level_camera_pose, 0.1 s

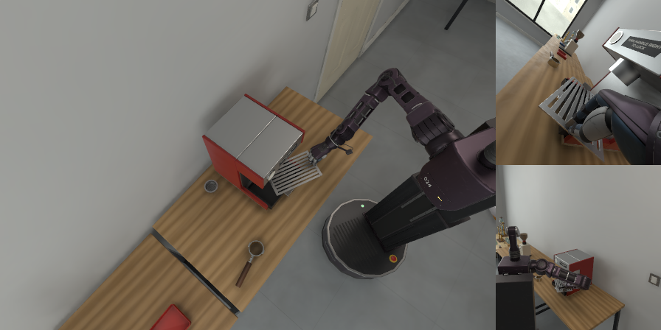R 249 1184 564, -19 97 -13, -88 -22 -41, 0, tips 13 32 105, 18 43 106, 4 43 106, -10 43 103, -23 39 92. Base. Camera 2134, -5 90 43, 100 6 0
R562796391481597487412478459000t500500500i500500500m500500500r500500500l500500500 B500500500

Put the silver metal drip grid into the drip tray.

R557796390484597484419478446000t507544468i497473484m500484490r502491495
